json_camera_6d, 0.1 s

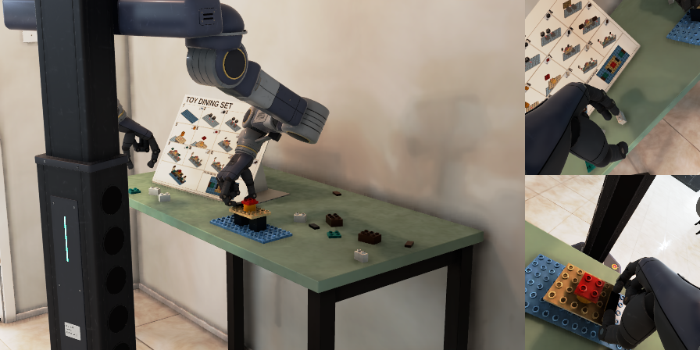R -58 81 2131, 17 98 11, -78 20 -59, 16, tips 17 25 107, 17 67 108, 6 44 66, -10 42 59, -21 41 53. L -343 -33 2301, 1 97 24, -93 10 -36, 41, tips 15 -18 124, 24 -75 126, 7 -75 126, -10 -40 66, -21 -39 60. Base. Camera 1413, -1 -97 -24
{"right": {"position": [-0.058, 0.081, 2.131], "rotation": [0.601, -0.015, -0.799, -0.782, 0.196, -0.591], "gripper": 0.016, "thumb": [0.017, 0.025, 0.107], "index": [0.017, 0.067, 0.108], "middle": [0.006, 0.044, 0.066], "ring": [-0.010, 0.042, 0.059], "little": [-0.021, 0.041, 0.053]}, "left": {"position": [-0.343, -0.033, 2.301], "rotation": [0.370, 0.221, -0.903, -0.929, 0.098, -0.357], "gripper": 0.041, "thumb": [0.015, -0.018, 0.124], "index": [0.024, -0.075, 0.126], "middle": [0.007, -0.075, 0.126], "ring": [-0.010, -0.040, 0.066], "little": [-0.021, -0.039, 0.060]}, "base": [0.000, 0.000, 0.000]}

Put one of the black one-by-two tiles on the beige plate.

{"right": {"position": [-0.058, 0.086, 2.131], "rotation": [0.602, -0.014, -0.799, -0.782, 0.195, -0.592], "gripper": 0.001, "thumb": [0.017, 0.032, 0.104], "index": [0.019, 0.058, 0.104], "middle": [0.006, 0.045, 0.064], "ring": [-0.010, 0.042, 0.057], "little": [-0.021, 0.042, 0.051]}, "left": {"position": [-0.343, -0.033, 2.301], "rotation": [0.369, 0.222, -0.902, -0.929, 0.097, -0.357], "gripper": 0.042, "thumb": [0.015, -0.019, 0.124], "index": [0.023, -0.075, 0.126], "middle": [0.007, -0.075, 0.126], "ring": [-0.010, -0.040, 0.066], "little": [-0.021, -0.039, 0.059]}, "base": [0.000, 0.000, 0.000]}
